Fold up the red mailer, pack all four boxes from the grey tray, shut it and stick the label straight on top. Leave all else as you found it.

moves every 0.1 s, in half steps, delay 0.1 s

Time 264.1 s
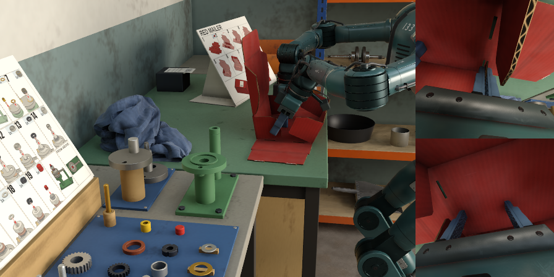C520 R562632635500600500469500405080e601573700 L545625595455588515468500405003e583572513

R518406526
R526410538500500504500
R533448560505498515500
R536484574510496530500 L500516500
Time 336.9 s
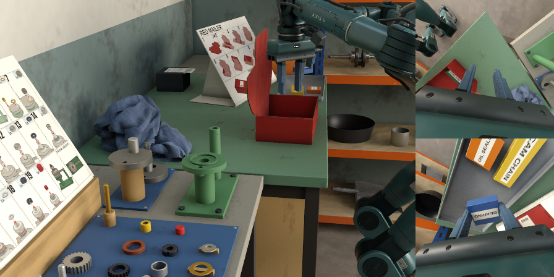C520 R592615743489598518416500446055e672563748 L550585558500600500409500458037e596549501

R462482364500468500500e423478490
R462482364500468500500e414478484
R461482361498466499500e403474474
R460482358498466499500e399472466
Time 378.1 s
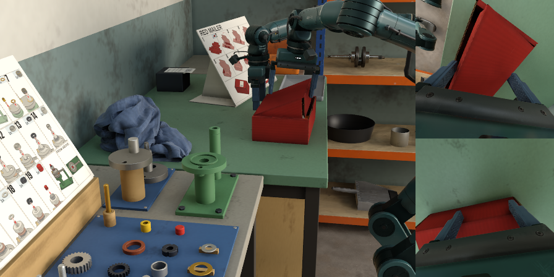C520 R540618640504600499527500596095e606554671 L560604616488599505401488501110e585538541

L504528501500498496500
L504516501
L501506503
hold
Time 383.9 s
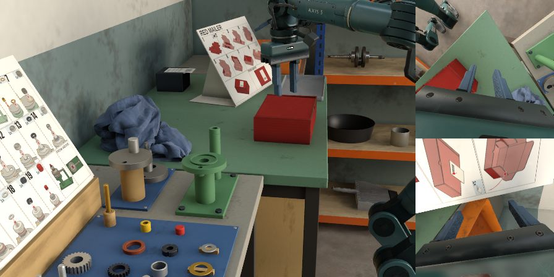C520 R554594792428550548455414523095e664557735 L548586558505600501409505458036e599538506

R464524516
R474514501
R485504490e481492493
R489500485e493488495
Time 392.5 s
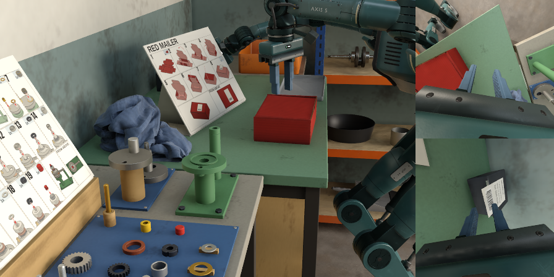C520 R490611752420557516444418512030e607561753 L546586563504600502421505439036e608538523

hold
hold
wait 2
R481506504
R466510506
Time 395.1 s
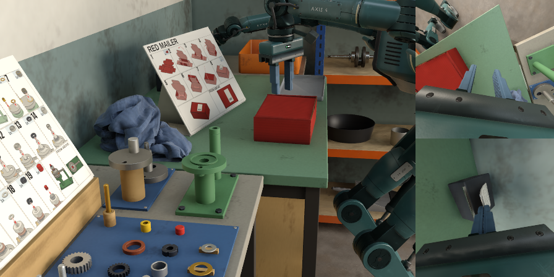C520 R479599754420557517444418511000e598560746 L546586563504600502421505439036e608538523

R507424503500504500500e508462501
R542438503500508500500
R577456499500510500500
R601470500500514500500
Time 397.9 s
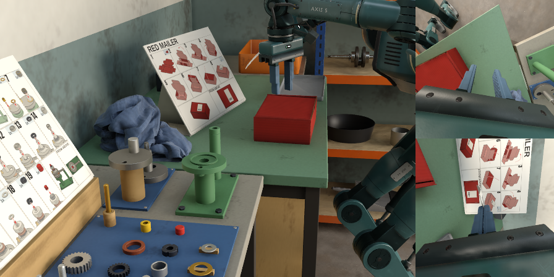C520 R550577670419557512443418508000e603531739 L546586563504600502421505439036e608538523

R496512376500468500500
R495512378500468500500e458496424
R497510379500470500500e464496425
R497510379500468500500e468502426
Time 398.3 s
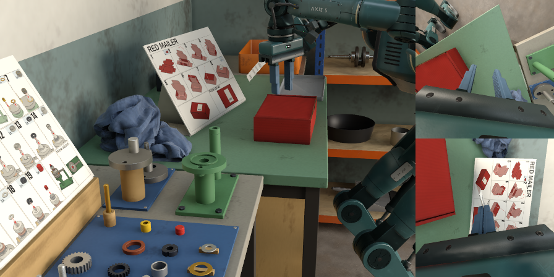C520 R550580644419558494443418495000e593530723 L546586563504600502421505439036e608538523

R496510387500470500500e472508434
R496506430498482499500
R498502476
hold
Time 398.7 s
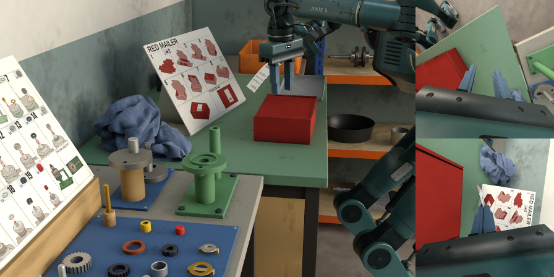C520 R549582625421558480444419486000e587531709 L546587563504600502421505439036e608538523

R499500502499498502500
hold
hold
B500501499
B498502492
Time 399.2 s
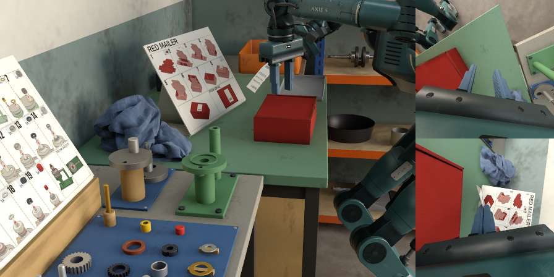C520 R549582625421557479445418485000e587531709 L546586563504600502421505439036e608538523

B494505480
B489509465
B485513451
B483516440
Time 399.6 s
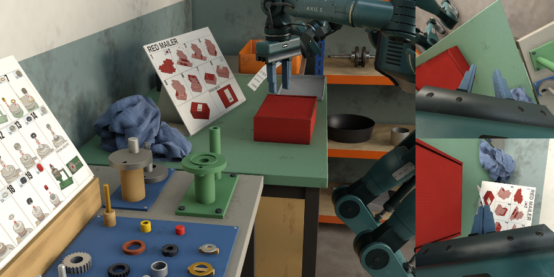C520 R551582630420557484444418489000e594531711 L544587568505600502418505443036e604538524

B482518433
B480519429
B479519427
B480519429
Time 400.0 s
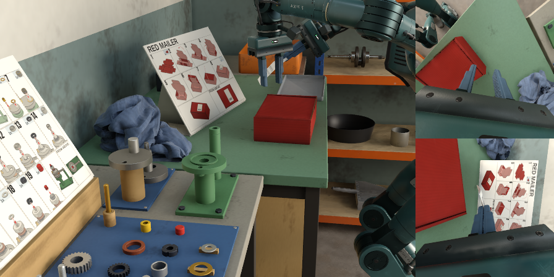C520 R560582644418557500443418500000e618531716 L541587585505600501408505460036e591538531

B482517435
B484515443
B487512453
B491509467
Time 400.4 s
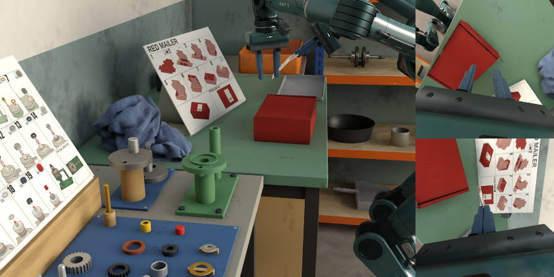C520 R572582658420557516444418511000e643531717 L542587603505600500402505479036e580538540

B495505482
hold
hold
hold
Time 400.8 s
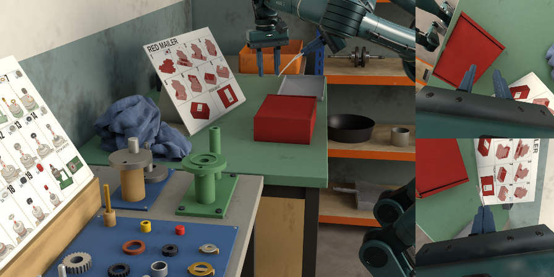C520 R576582661421557521445418515000e651531716 L543586609505600499401505486036e577538544

hold
hold
R487508465 L496520477499488502482
R477516431 L492542454500478504500
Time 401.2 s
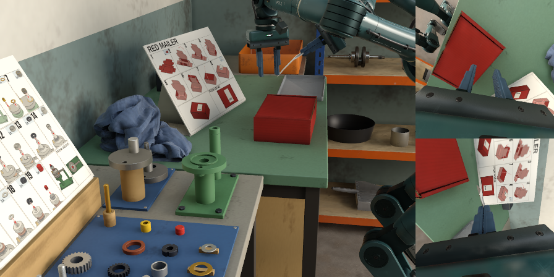C520 R576582661421557521445418515000e650531716 L543586609505600499401505486036e577538544

R471520414 L490552441500472506500
R471520418 L493546446500474506500
R473520419 L497526469500484504500
R472520417
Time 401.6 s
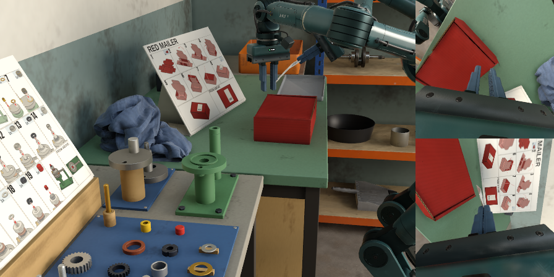C520 R571586645421557521444418515000e639533702 L541596598501600500405500468018e579544534

R472520417
R475518426 L500500500
R485510454
R496504483
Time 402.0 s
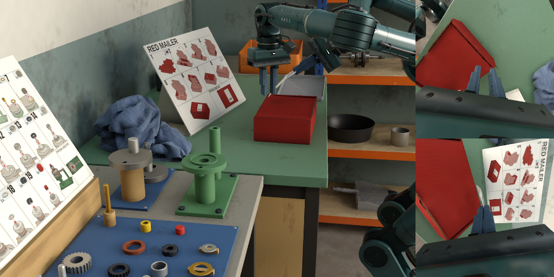C520 R565590628421557522444418515000e631537685 L541597597500600500406500466018e580544532

hold
hold
R504520500e499502497 L505510515
R509538499 L509520531
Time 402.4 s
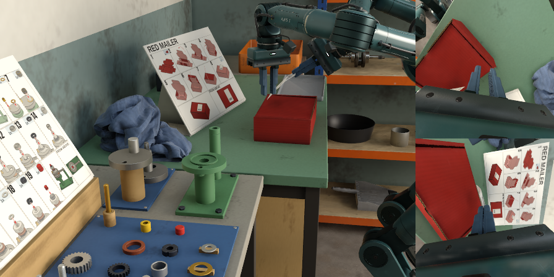C520 R564590626421557521445418515000e630538683 L541597597500600500406500466018e580544532

R514542497 L517522551e486488537
R519540496 L523522569
R521538495 L527522581500500500500
R519538494 L528526583
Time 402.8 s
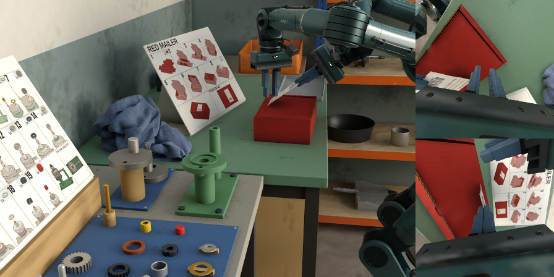C520 R567599625421557521445418515000e629541682 L544601607500600500406500466018e577543539

R515536495 L526528578
R511534498 L525528569
R507528498 L519530552e491500546
R503518499 L511530532
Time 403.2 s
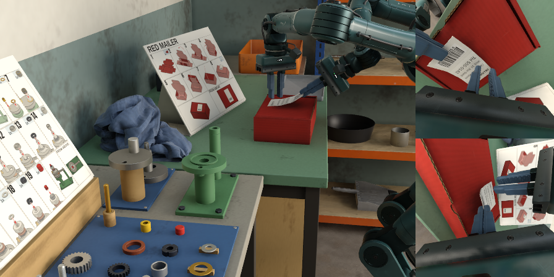C520 R571607624421557521445418515000e627545680 L551608626500600500406500466018e572543555

R501510498 L504530517
R500504500 L502530507
L499520502
R500500500500500500522
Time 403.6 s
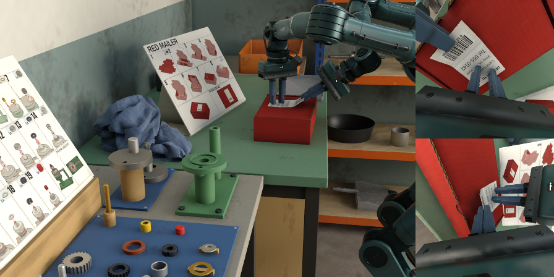C520 R571609624421557521445418515000e627546680 L551613629500600500406500466018e571544558

R497498501
R497496501
R495494502
R499494502499500497500
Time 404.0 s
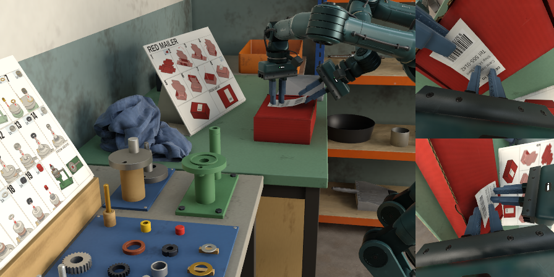C520 R571608624421557521445418515021e627545680 L551613629499600500406500466018e571544558

R510494497498500493500
R522498493497500486500
R529498492496500483500
R531496492494500481500
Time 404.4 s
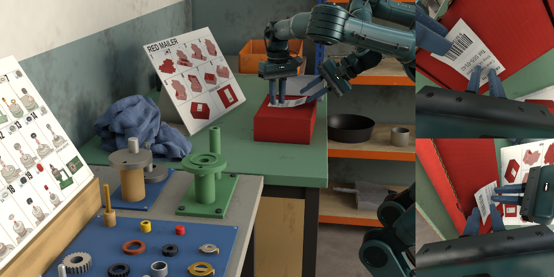C520 R573607623424561520441421516022e627545681 L551613629499600500406499466018e571544558

R531494492493500478500
R528492494495500479500
R517494496497500486500
R505498498
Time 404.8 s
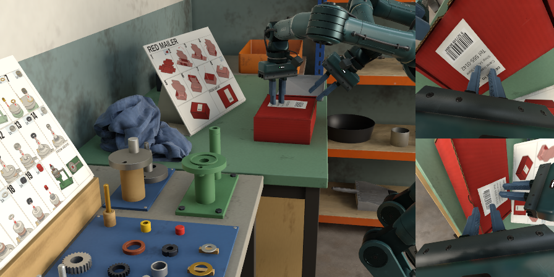C520 R580606622434573518430431518022e628544683 L551613629499600500406499466018e571544558

hold
hold
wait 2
R497504501
hold
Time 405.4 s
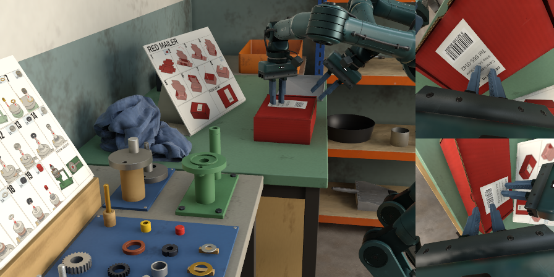C520 R581606622435574517428433519022e628544683 L551613629499600500406499466018e571544558

R497502501
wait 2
R512494541499500497500 L503500499
R525486582498500495500 L510490497
R525476604497500490500 L531486491
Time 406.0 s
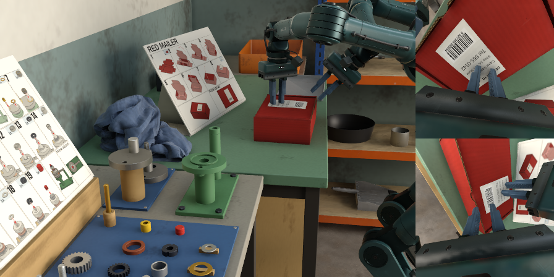C520 R581606624436575517428434519022e629543687 L552613629499600500406500466018e571544558

R519470601498500489538 L551492485
R513468601496500488500 L542512486
R508466603495502485500e567484588 L522524493
R507464605496502483500 L510518497
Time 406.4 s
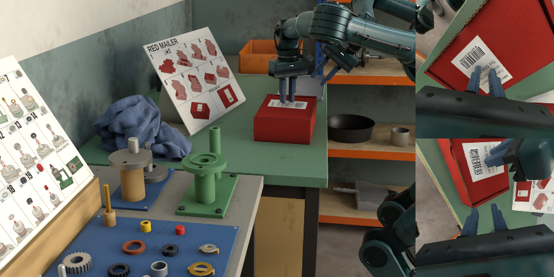C520 R586600646441580515423440520032e640540709 L560613627500600500406500466018e572543554

R506462603497500484500
R505462605497500486500 L507498498
R506464596497500486500 L514488497e504488500
R505478560 L533484491
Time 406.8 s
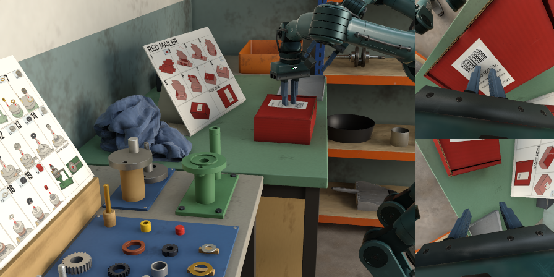C520 R587591669451586513417449522060e655539725 L561614626499600500406500466018e572544553

R500492522 L551492485
L539512487
L522526493
L507522498
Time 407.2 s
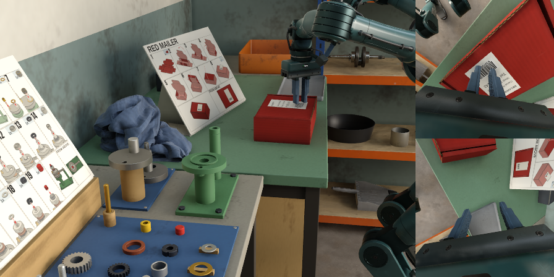C520 R587588677454588512415453522060e660539728 L569613624500600501406500466018e573542550

L503512499
hold
hold
L501482498
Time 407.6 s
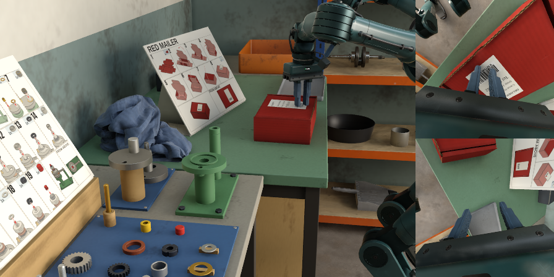C520 R587589677454588512415453523060e660539728 L570614624499600501406499466018e573543550

L494454498498502499500
L469442497500506511500e512472492
L443452491501512520540
L412464488501518530540
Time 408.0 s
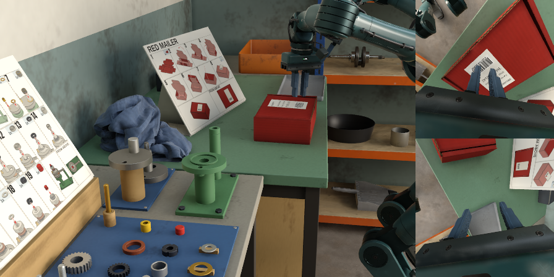C520 R587588677454588512415453523060e660539728 L565605623494600501405494469018e575539549

L391472484503522537540
L382474483503524542540e508500473
L382474483503526544540e508502473
L382474485503526544540e506508472
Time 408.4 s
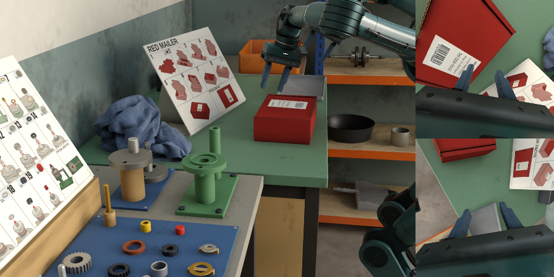C520 R587589677454588512415453523060e660539728 L539598619464593506407465487055e577539543

L378474484505526544540e507512471
L382474485505526544533
L382474483505524544500
L380474482503524544500
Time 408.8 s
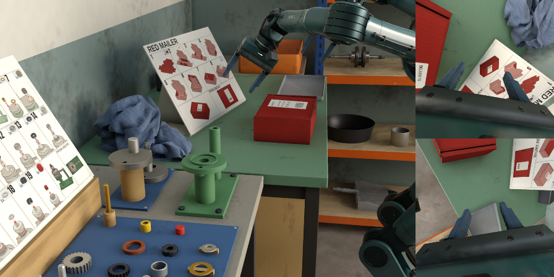C520 R587589677454588512415453523060e660539728 L514592615439577517422437502091e578542537

L380474484503526544500
L380474484505526544500
L380472484505526544500e495524496
L382472485505526544500e490520509
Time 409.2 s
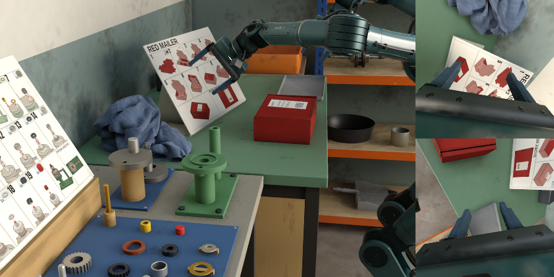C520 R587589677454588512415453523060e660539728 L491588612424557530443418512097e577547535

L392474487504524540500e487520518
L431484489503514527500e490514515
L475492497502506511500e496508505
L497496501
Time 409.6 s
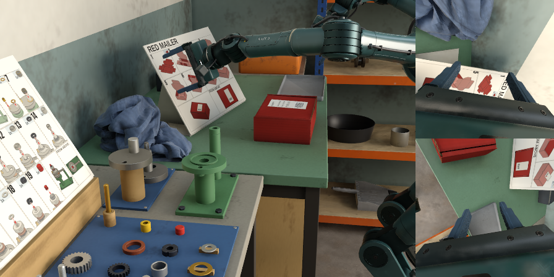C520 R587589677454588512415453523060e660539728 L473584609417539541466408518097e575550538

hold
hold
L480514514
L460528527
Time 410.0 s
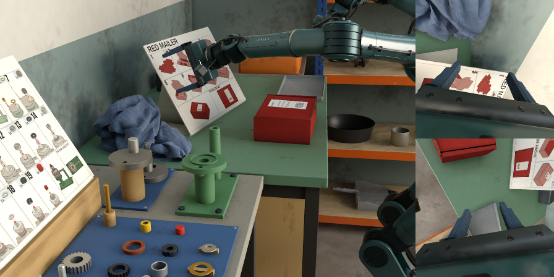C520 R587589677454588512415453523060e660539728 L472583609417538542466407517097e575551538

L451536533
R500500500 L451532528e477528566
L453530529e481536568
L457530529e483540568
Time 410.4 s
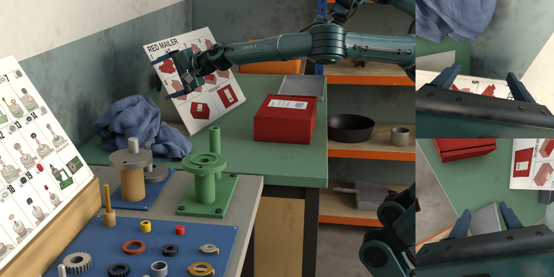C520 R587589677454588512415453523060e660539728 L462591616418538542466408517097e570554551

L472520528
L491512529
L504502529
L512502530
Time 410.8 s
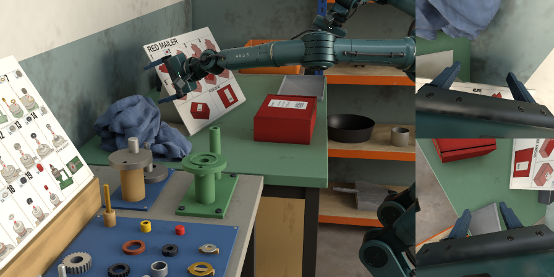C520 R587589677454588512415453523060e660539728 L458595622418538542466408518096e568560562

L519500539
L524500550
L526500555
L530500556
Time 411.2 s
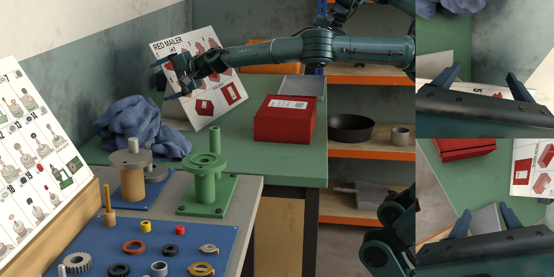C520 R587589677454588512415453523060e660539728 L462595631418538542466408518097e568559565

L531500559
L529500558
L531500559
L532500557
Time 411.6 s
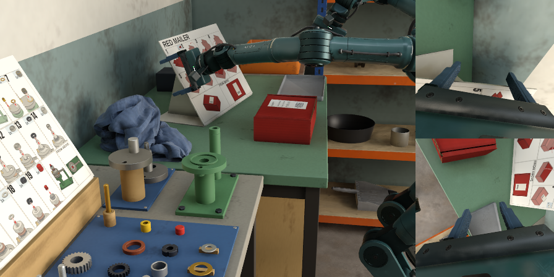C520 R587589677454588512415453523060e660539728 L468595644417538542466407517096e567560569

L531500559e503496531
L531500559
L531500559
L528500556
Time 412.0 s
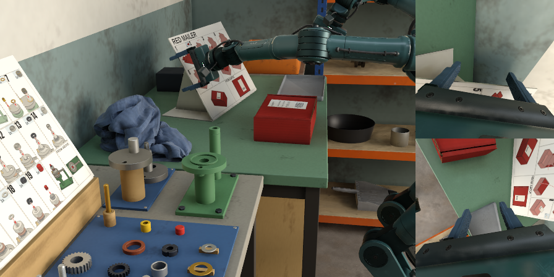C520 R587589677454588512415453523060e660539728 L475595656417538542466407517097e568560575

L525500548
L521500540
L511500521
L503500508
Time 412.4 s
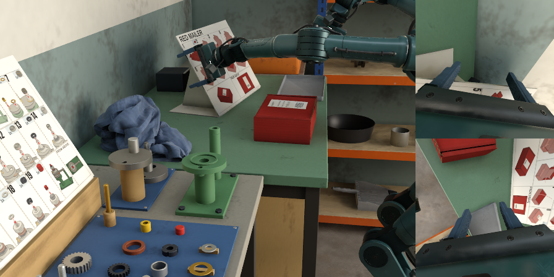C520 R587589677454588512415453523060e660539728 L480595666418538542466407517097e569561582

hold
hold
L508500514497502501500
L515500527495504502500
L523502541
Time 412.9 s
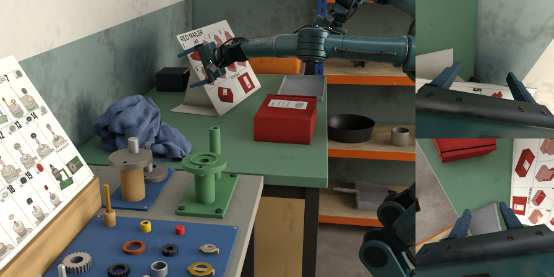C520 R587589677454588512415453523060e660539728 L480594667418538542467407518097e569561584

L525502546497500501500
L528502551e513496544
L527500553
L527498553
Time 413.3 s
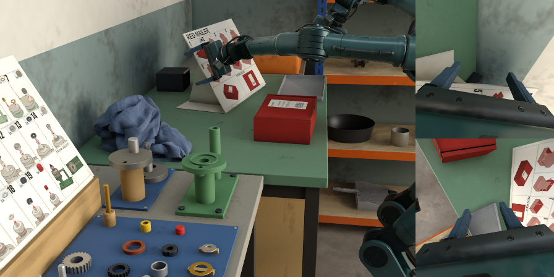C520 R587589677454588512415453523060e660539728 L486595677418538542468408520097e571561591

L528500551
L527500549
L525500546
L521500540
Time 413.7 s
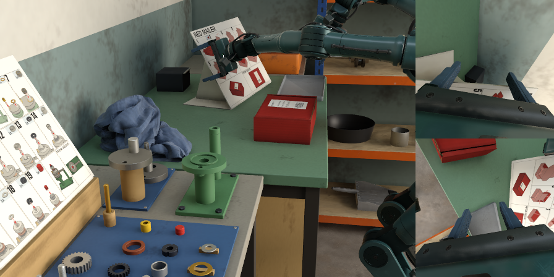C520 R587589677454588512415453523060e660539728 L491595688418538542468408520097e574562601

L516500532
L508500518
L504500506
hold
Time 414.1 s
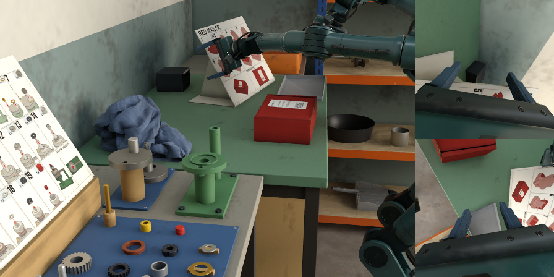C520 R587589677454588512415453523060e660539728 L495595694418538542468408520097e578563607

hold
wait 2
L498498499
hold
hold
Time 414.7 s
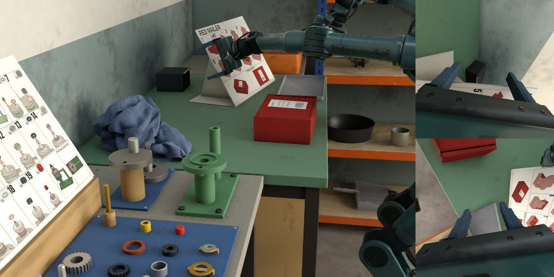C520 R587589677454588512415453523060e660539728 L495595694418538542468408520097e577563607

hold
L501492468
L507484436498502499500
L512480412497502497500e461454393
L519482405497504492474e470454386
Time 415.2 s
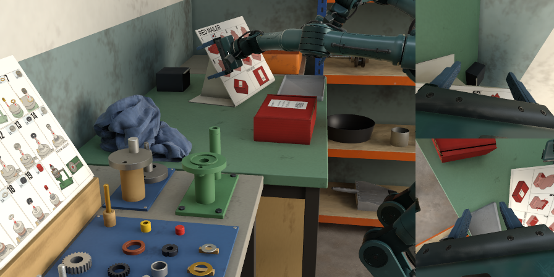C520 R587589677454588512415453523060e660539728 L495593688418538542468408521097e573560598

L525482394495504490500e480454379
L527484388493504489500
L528482387492506488500
L529482385492506488500
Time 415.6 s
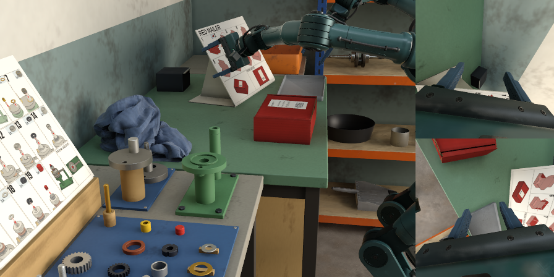C520 R587589677454588512415453523060e660539728 L500589666421544543463410524079e569551573

L529482385493506489500
L528482387493506489500
L528482387492506488500
L531482385492506488500e542494394
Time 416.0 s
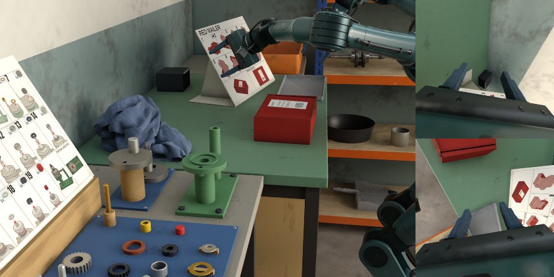C520 R587589677454588512415453523060e660539728 L506584642427552544458415530071e573547547

L530484387493506489500e546504400
L530482387493506489500e551516404
L528484387492506486500e556524408
L528484393493506489500
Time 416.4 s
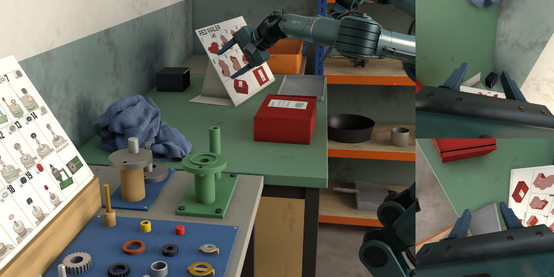C520 R587589677454588512415453523060e660539728 L513580618433560544453420536071e582548526

L518490434496504494500
L507496477
L501500498499500497500
hold
